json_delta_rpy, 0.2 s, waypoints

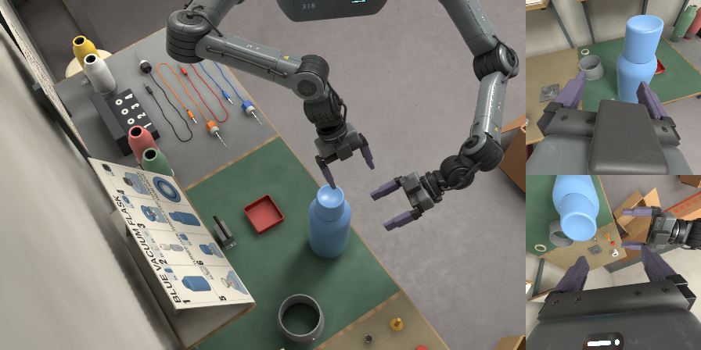R 563 -12 413, 36 30 -88, -36 92 17, 94. L 606 73 273, 25 -89 -38, -96 -17 -23, 94. Camera 1210 -149 1627, -48 -6 -88, 4 100 -9

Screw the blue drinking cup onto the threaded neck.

{"right": {"position": {"x": -3.1, "y": 10.4, "z": 16.1}, "rotation": {"roll": 4.2, "pitch": -4.0, "yaw": 3.6}}, "left": {"position": {"x": 10.4, "y": 14.5, "z": -0.6}, "rotation": {"roll": 4.6, "pitch": -1.3, "yaw": 2.8}}}
